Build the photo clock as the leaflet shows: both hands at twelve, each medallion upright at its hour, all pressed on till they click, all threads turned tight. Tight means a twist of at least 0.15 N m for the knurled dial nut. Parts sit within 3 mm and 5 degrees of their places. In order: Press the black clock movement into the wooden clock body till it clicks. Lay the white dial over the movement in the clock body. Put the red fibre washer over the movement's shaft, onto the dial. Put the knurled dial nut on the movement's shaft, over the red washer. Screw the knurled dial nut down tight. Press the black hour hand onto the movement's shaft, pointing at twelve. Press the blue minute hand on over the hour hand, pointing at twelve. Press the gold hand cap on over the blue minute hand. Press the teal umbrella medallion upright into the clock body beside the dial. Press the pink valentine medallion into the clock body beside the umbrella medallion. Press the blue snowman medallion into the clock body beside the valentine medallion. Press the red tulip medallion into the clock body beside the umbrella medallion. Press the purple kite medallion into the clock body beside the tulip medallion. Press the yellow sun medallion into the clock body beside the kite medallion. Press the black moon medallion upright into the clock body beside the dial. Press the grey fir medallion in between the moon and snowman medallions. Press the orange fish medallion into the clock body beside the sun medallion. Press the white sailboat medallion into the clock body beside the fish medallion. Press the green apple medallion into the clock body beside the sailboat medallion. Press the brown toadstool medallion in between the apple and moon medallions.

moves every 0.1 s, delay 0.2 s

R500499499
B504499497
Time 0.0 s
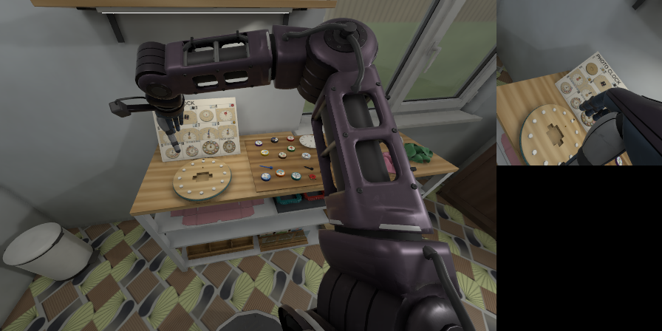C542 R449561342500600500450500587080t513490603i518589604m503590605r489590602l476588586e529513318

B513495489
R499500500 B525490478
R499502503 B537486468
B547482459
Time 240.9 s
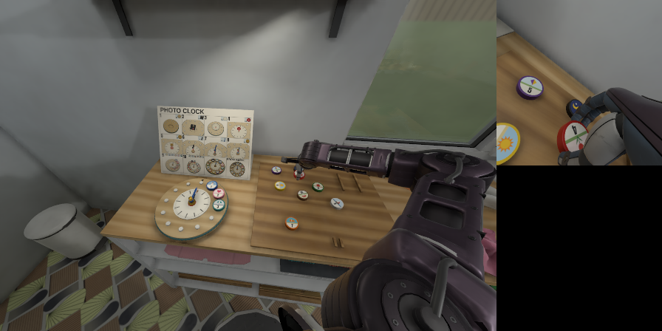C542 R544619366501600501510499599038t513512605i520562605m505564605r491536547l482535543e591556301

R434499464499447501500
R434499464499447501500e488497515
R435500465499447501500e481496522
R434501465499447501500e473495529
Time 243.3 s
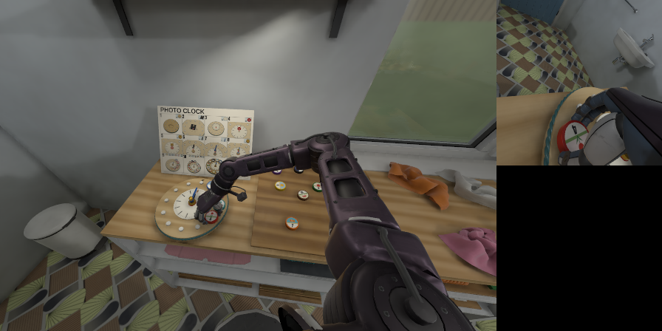C542 R467628324500600500413500451038t513513605i521562605m505565605r491536547l482535543e547562328

Rt500511498i499495499m500493498
R500501499t500499500i500499500m500499500
Rt500498500i500502500m500502500
R500499499t500496500i500504500m500504500
R500492499t500495500i500508500m500506500r500500501l500500501
R500485500t500496500i499507500m500505500r500499505l500500503
R506486504t500499500i499504500m500502500r500499504l501498504e507492499
R512493509l500499502e510495498
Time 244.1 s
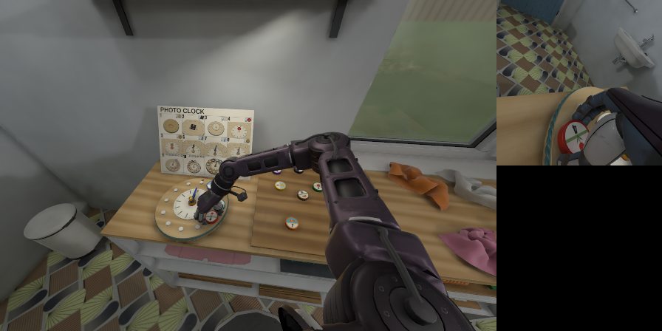C542 R467627324500600500413500451049t513508604i521569605m505570605r491536547l481535543e548561328

R516499512r500498503l501498503
R515502511l500499503
R510506507r500499503l501499503
R504509502
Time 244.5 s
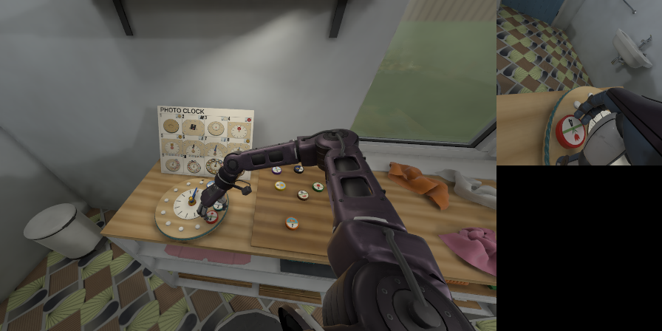C542 R472624328500600500413500452051t513507604i520571605m505571605r491533552l482533547e552560327

R500511499
R500513499r500501501
R501514500m501500501
R501511500
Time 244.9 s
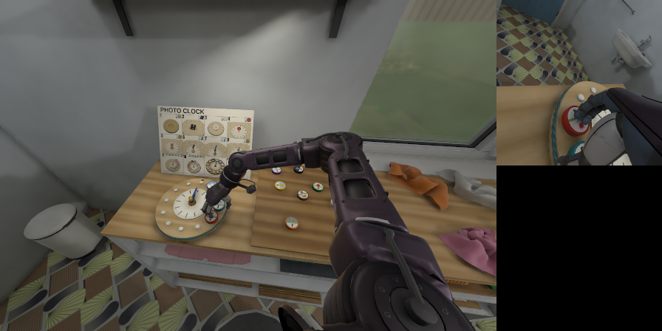C542 R473626330498600500413498451050t513507604i520570605m505571604r491533554l482532550e553561327

R501504500i500501501m501501501
R501495500i500501501
R501486500m501500501
R500479499m500500501
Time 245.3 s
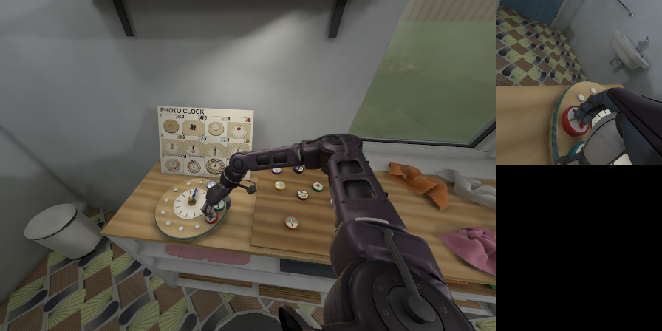C542 R473626330498600499413498452051t513507604i520571605m505571605r491534555l482532550e553561327

R499483498e502490500
Rm499500500e498492501
R499499499
hold
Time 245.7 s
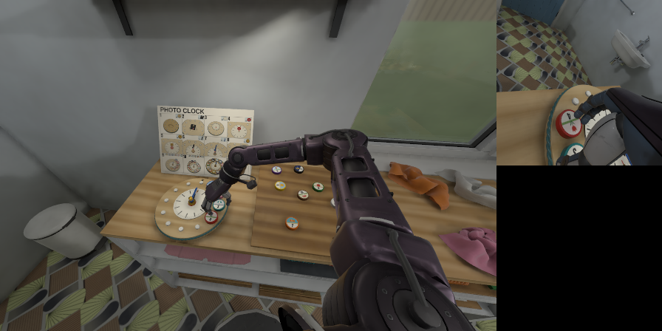C542 R474620329500600500412500452051t513507604i520571606m506572606r491534555l482532550e554558326

hold
R511499502500505500500t500494500i500506500m500506500
R523498506500510500500
R541497511500518500500
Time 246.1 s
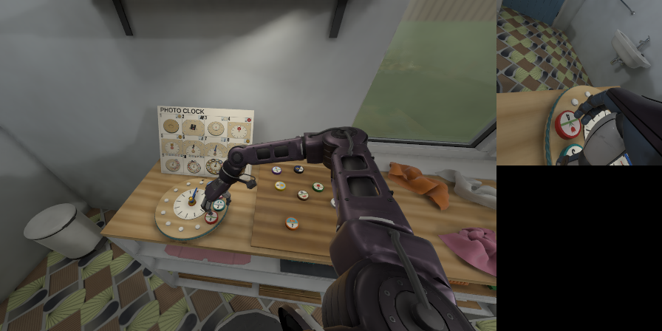C542 R474620329500600500412500452051t513507604i520572606m505571606r491534555l482532550e555557326

R553497516500524500500
R561497523500530500500
R562498528500532500500
R558500535500533499500
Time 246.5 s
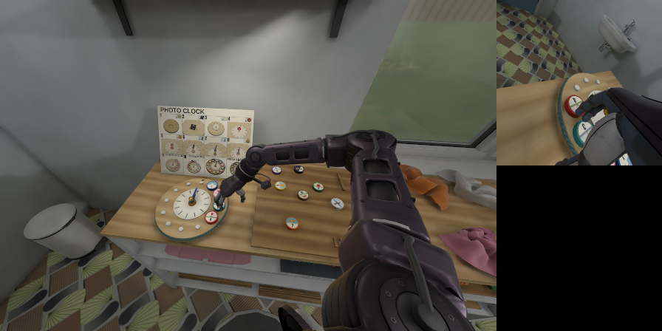C542 R491619335499600500403499476062t513502604i520577606m505577606r491534555l482532550e574556317

R554502541500534499500
R549503549500534499500
R544505554501534500500
R537506559501534500500e497498504
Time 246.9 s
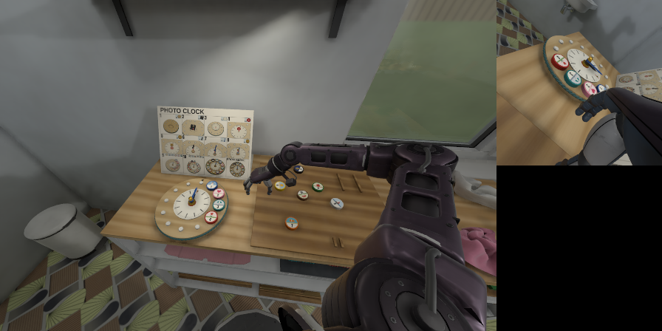C542 R513620349500600500402500521063t513502604i520577606m505577606r491534555l482532550e586557307

R530508561501533499500e487498514
R522507561500530499500
R517508557501527499500
R511506545501520499500
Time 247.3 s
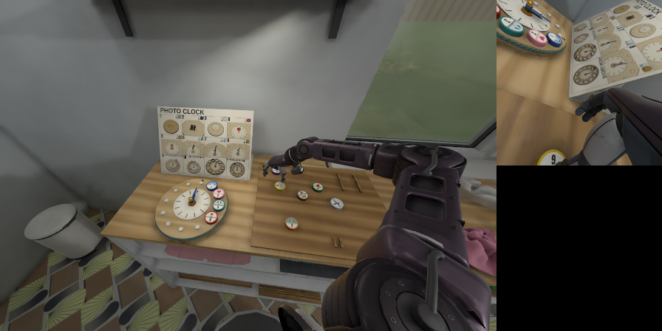C542 R527623372499600499421500562063t513502604i520577606m505577606r491534555l482532550e582556310

R506504530501513499500
R501501515501507500500
hold
hold
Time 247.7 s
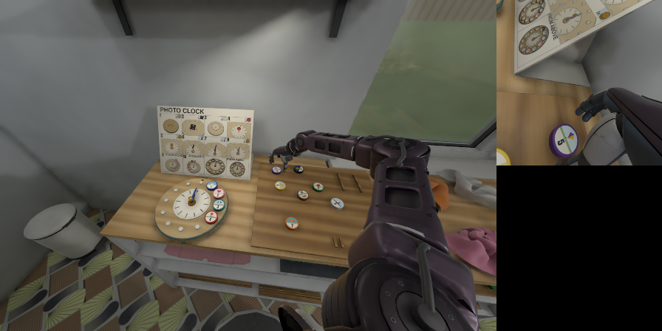C542 R532625389499600499440500580063t513502604i520577606m505577606r491534555l482532550e575557315

R499499499
hold
hold
R498510498t500505500i500496500m500495500
R497519498
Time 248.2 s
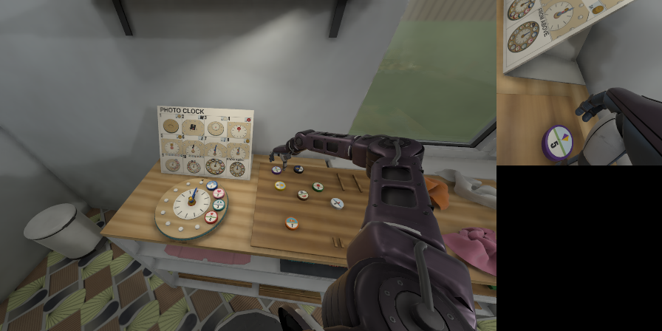C542 R532625389499600500440500580063t513502604i520577606m505577606r491534555l482532550e575557316

R497522498t500505500i500496500m500495500
R498517499t500505500i500496500m500495500
R499510499t500505500i500496500m500495500
Ri500496500m500495500
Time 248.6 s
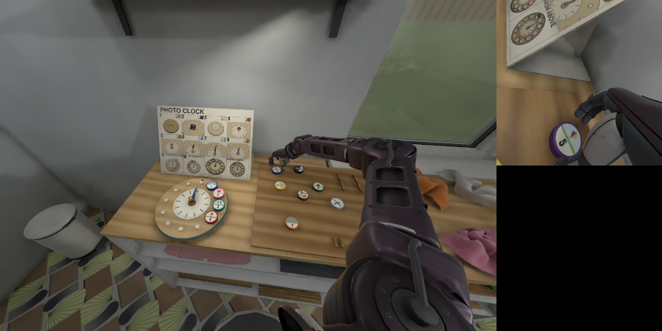C542 R531631389499600500440500580053t513506604i520573606m505572606r491534555l482532550e573561317

Rt500504500i500496500m500494500
Rt500504500i500496500m500494500
Rt499500500i500495500m500497500
Rt500499500i500495500m500500499
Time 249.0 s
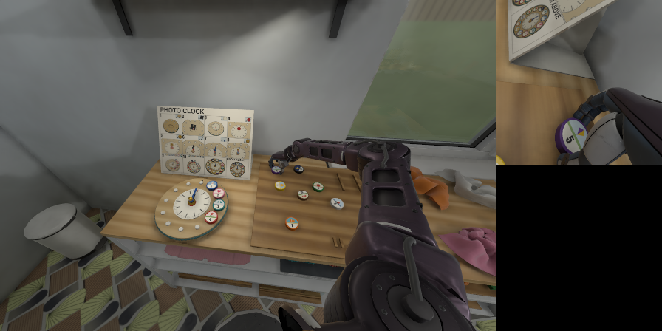C542 R531633389499600500440500580043t513511605i520567606m505566606r491534555l482532550e573561317

Ri500495500
Rt501509499i500498499m500496499
Rt501518498i499495499m500491499r500500498l500500498
R499498499t502524495i499492498m500489497
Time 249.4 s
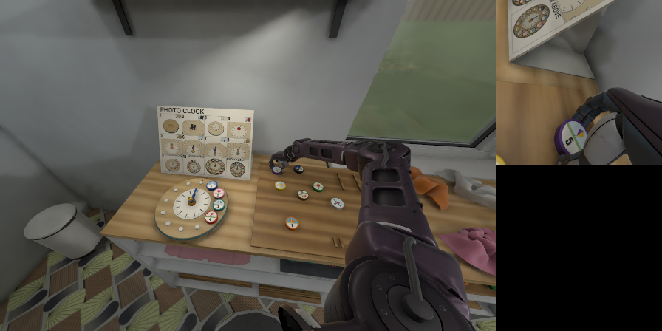C542 R531633389499600500440500580042t513510604i520564606m505565605r491534555l482532550e573561317

R499490499t501522496i499490498r500500498l501500498
R499481499t501522495i499489498m500488496r500500498l501501498
R500473499r500500498
R500472498m500488497r500500498l500500498e507487496
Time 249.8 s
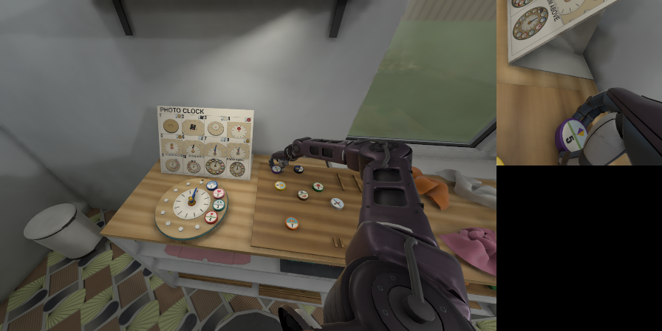C542 R531630389499600500440500580039t513512604i520564605m505564605r492534553l483533547e574560316

R499480499
R499491499r500500498l500500498
hold
hold
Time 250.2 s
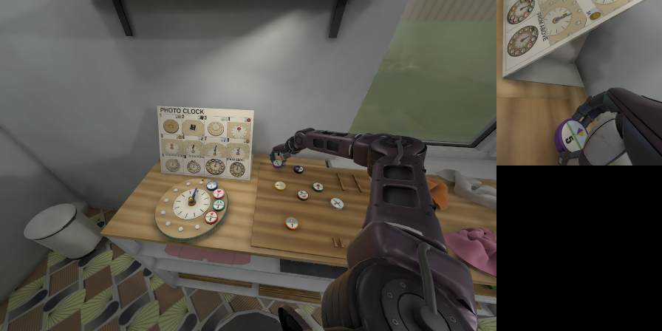C542 R531623389499600500440500580039t513513604i520564605m505564605r492534551l482533545e575556316

Rr500501498l500501499
hold
R498499498
hold
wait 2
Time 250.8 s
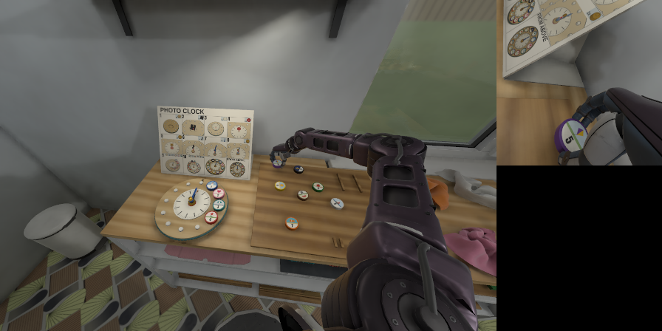C542 R531623389499600500440500580039t513513604i520564605m505564605r492535548l482534544e575556316

R495497487
R489496473500501499500
R482494454500503499500
R476494442500504500500
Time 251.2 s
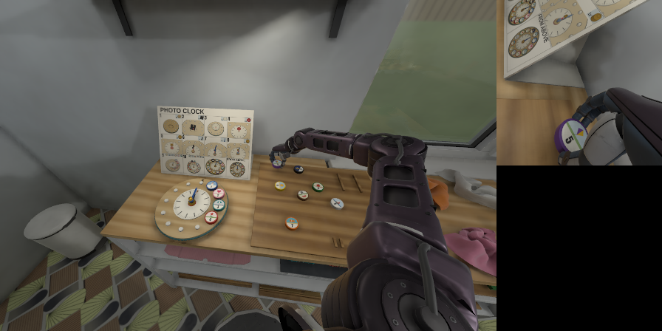C542 R530622386500600500440500580039t513513604i520564605m505564605r492535548l482534544e578555313

R470494437500505500500
R464494436500505500500
R459495438500505500500
R455497441500505500500
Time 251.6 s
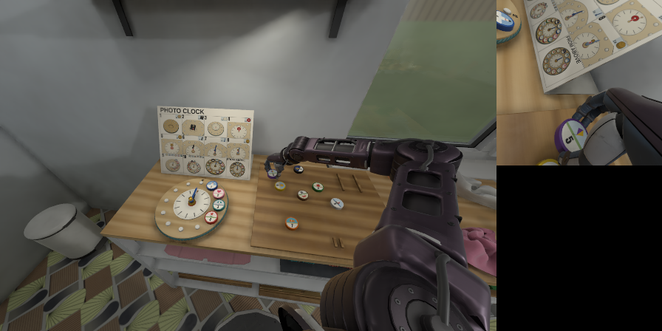C542 R520620365500600501445500583039t513513604i520564605m505564605r492535548l482534544e585555308

R451499445499505500500e476499522
R447499449499505500500e462498531
R444500454499505500500e447500536
R441501457499505500500e434502537
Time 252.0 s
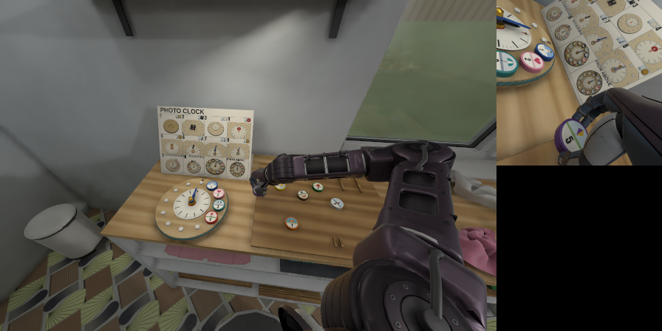C542 R503619342500600501450500587039t513513604i520564605m505564605r492535548l482534544e576555315

R437502461499505501500e419495535
R435503466500505501500e407482527
R434504470500505500500e398472516
R437504475500504500500e403471502
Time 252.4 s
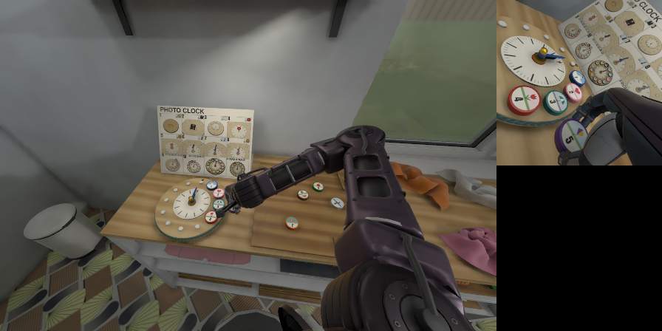C542 R480620326500600500456500590039t513513604i520564605m505564605r492535548l482534544e546553328

R449502481500503500500e425475494
R466501487500502500500e450483491
R483500493e475491494
Re490496497
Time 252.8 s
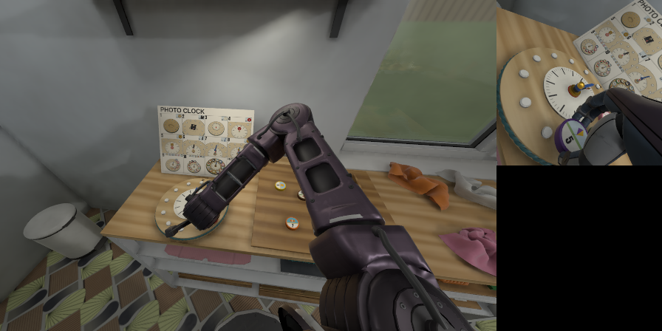C542 R459621318500600500461500592039t513513604i520564605m505564605r492535548l482534544e516543328

hold
R500499499
hold
R500505499
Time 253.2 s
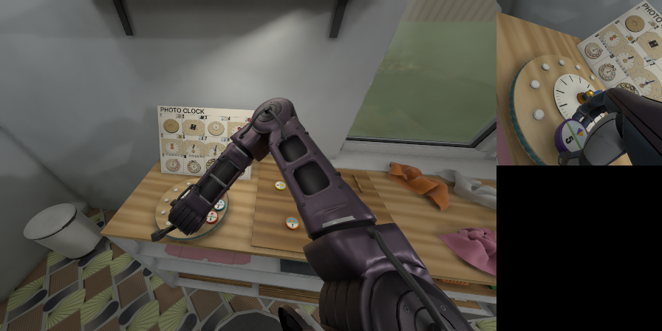C542 R456621317500600500462500592039t513513604i520564605m505564605r492535548l482534544e513542327

R501514499e492503498
R501519499500501500500e488503497
R500516499
R500510499
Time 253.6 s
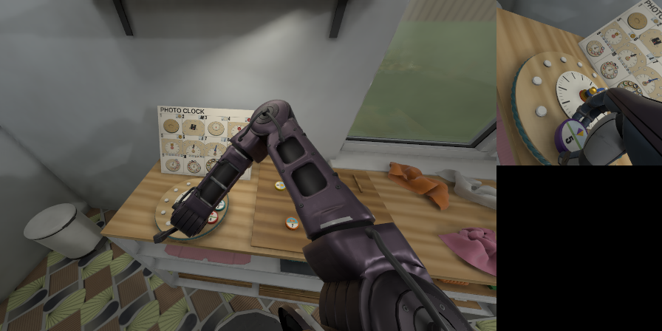C542 R456625317500600500462500593039t513513604i520564605m505564605r492535548l482534544e511543326

hold
hold
hold
hold
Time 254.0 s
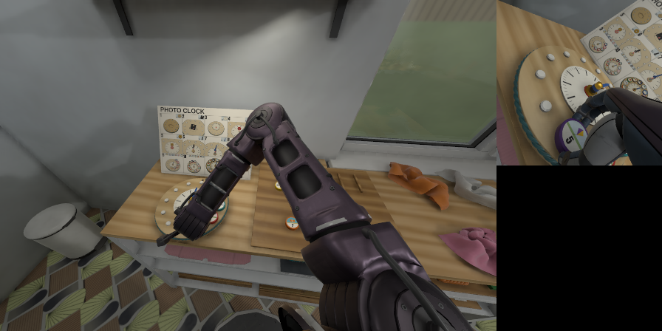C542 R456628317500600500462500593039t513513604i520564605m505564605r492535548l482534544e510545326

hold
R500501499
Rm501487496r500501499l500501499
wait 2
Rt500511498i499495499m500493498
R500502499t500501500i499500500m499500500r500499501l500499501
Rt500498500i500502500m499502500
R500500499t500496500i500504500m500504500
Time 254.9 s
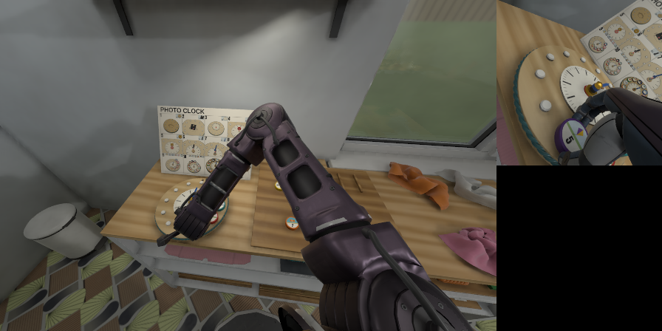C542 R456628317500600500463500593040t513512604i520564605m506564605r492535547l482535543e511545326

R499492499t500496500i500504500m500505500
R500485498
R503486492t500499500i500502500r500500502l501499502
R505492485r500499505l501498502e493488496
